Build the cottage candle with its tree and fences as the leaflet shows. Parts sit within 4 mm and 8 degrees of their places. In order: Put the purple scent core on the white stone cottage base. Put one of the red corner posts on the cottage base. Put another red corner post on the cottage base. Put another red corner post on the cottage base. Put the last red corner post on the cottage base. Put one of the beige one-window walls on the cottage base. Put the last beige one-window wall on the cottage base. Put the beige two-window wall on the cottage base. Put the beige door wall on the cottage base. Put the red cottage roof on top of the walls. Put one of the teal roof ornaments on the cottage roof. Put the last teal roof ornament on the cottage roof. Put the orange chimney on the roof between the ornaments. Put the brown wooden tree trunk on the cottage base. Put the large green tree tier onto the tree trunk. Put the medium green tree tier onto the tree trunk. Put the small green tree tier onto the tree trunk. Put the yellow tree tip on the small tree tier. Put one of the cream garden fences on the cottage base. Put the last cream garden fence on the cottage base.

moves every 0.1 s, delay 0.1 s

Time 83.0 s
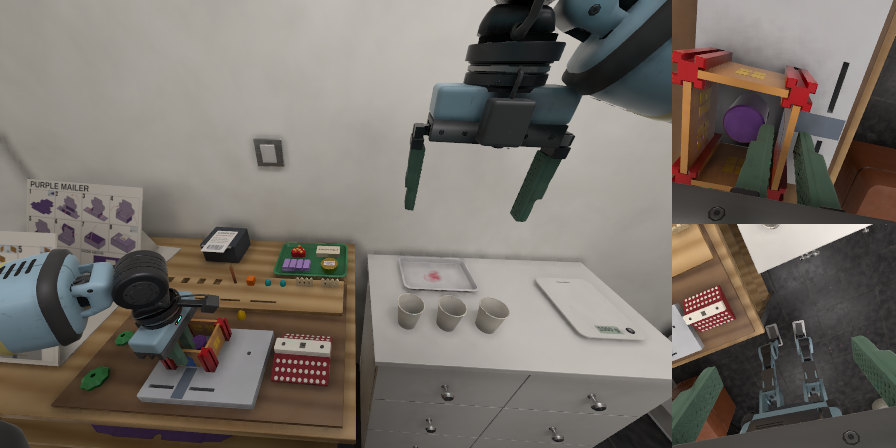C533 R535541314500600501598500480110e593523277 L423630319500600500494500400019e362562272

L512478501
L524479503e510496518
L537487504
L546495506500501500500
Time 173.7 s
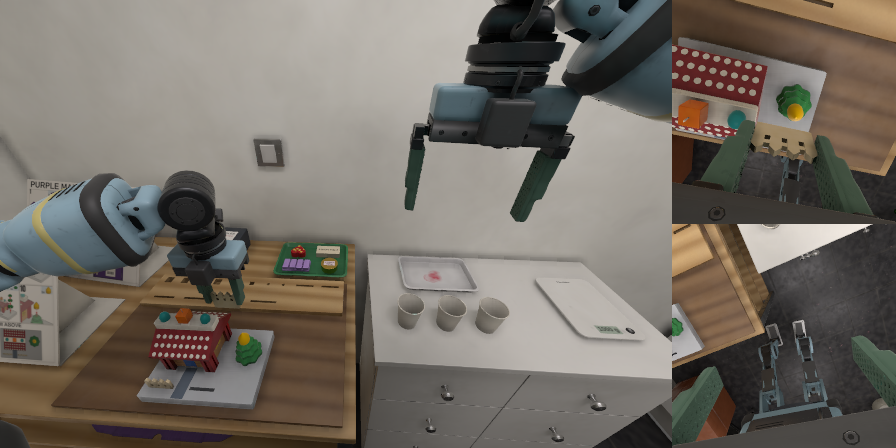C533 R535541314500600501598500480110e593523277 L444601327501600502600500494049e377558293

L473502456
L477519463
L484535473
L491546485
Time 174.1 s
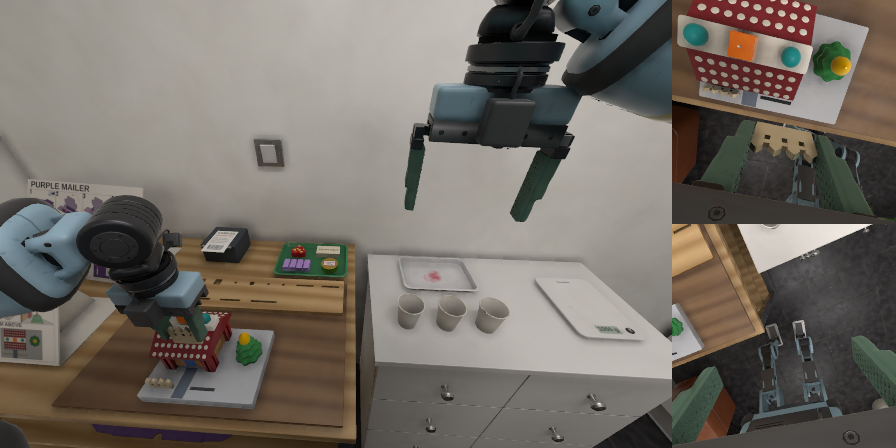C533 R535541314500600501598500480110e593523277 L434606311501600501600499494049e365557277

L496550495
L499548499500500501500
L500543500
L500531500e502505503
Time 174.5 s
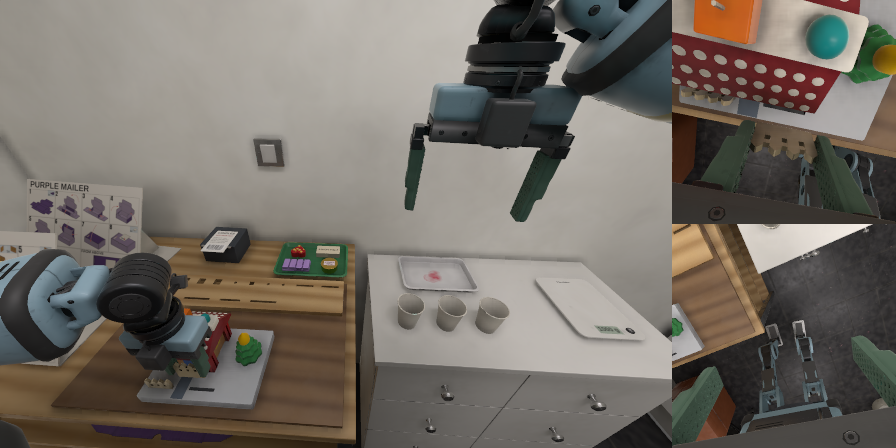C533 R535541314500600501598500480110e593523277 L432626308501600500600499494049e363562273

L500520500
L500509501
hold
L500500500
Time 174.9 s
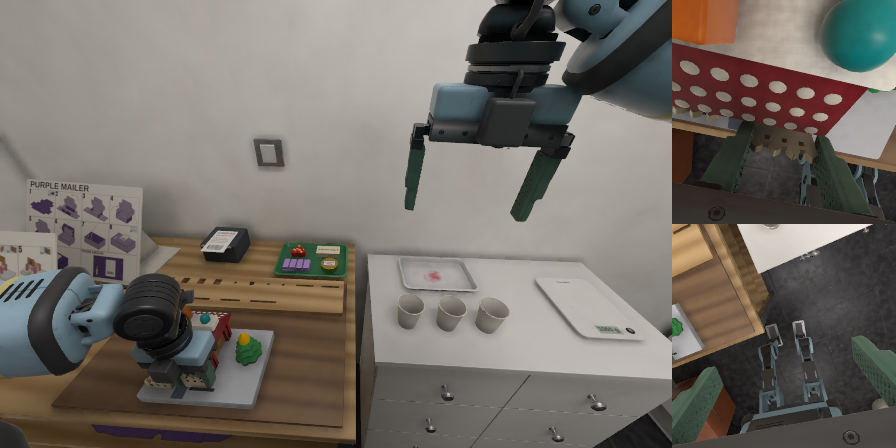C533 R535541314500600501598500480110e593523277 L432634308501600501600499494049e363564274

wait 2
L500504500
L500508500
L500509500501500500500
L500506501
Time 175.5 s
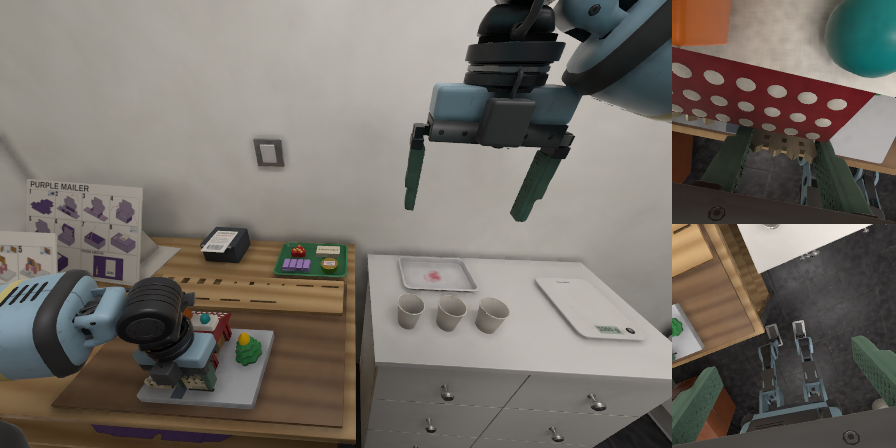C533 R535541314500600501598500480110e593523277 L432636308501600501600499494049e364565274

L501505501
L501507500
L500508500
L500508500
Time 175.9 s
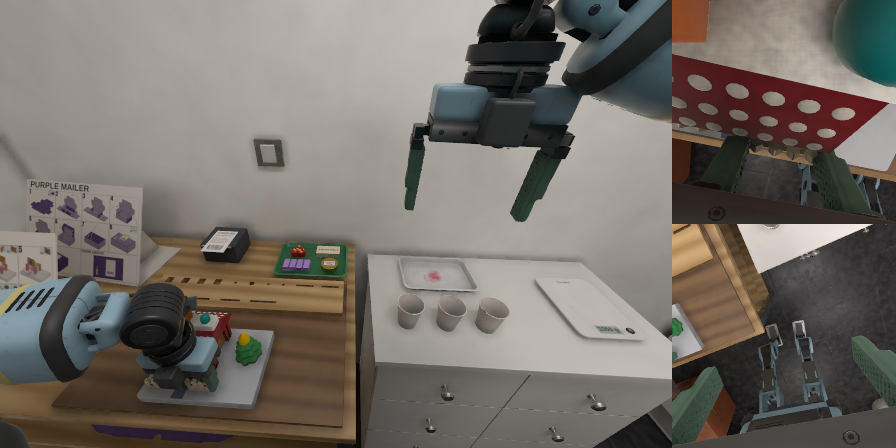C533 R535541314500600501598500480110e593523277 L433639308501600502600499494049e364566275

L500507500
L500505500
L500503500
hold
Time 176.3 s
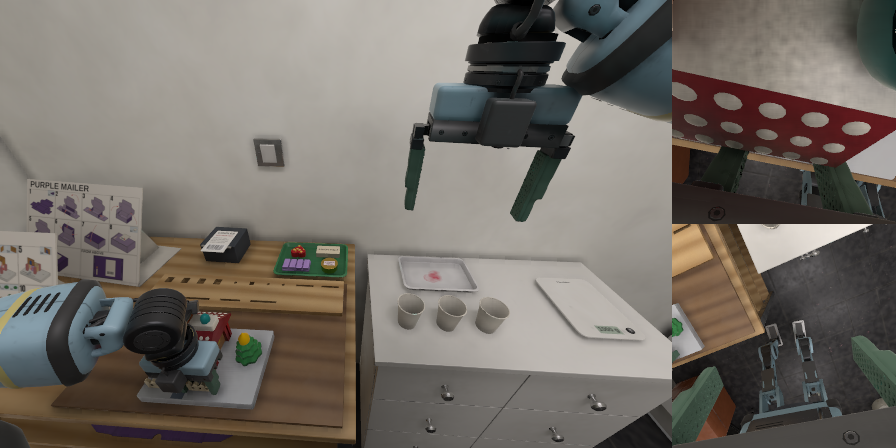C533 R535541314500600501598500480110e593523277 L433641308501600502600499494049e364567275

hold
L500501500500500500515
hold
hold
hold
